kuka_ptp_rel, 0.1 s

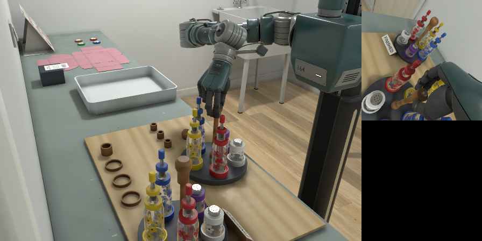R joints 83 37 -75 124 62 -79 51, 461 26 203, -1 0 -100, 82 57 -1, 18, tips 15 29 124, 24 61 125, 6 62 125, -10 43 56, -22 41 51. Torso joints 622. Base. Camera 930 747 621, -39 -79 -47, -90 44 0

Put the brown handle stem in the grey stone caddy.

PTP_REL {A1 -0.28, A2 0.07, A3 -0.15, A4 0.06, A5 -0.35, A6 0.17, A7 0.02}
GRIP(2.9)
